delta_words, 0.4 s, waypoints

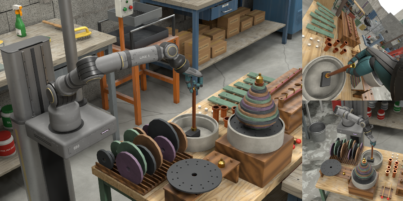R 143 852 1680, 0 100 0, 99 0 15, 2, tips 11 28 104, 17 49 106, 5 38 59. Base. Camera 1089, -2 47 88, 100 4 0

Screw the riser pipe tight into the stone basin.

R right 0 open 6t503495500i496505500m500500500 B500499500
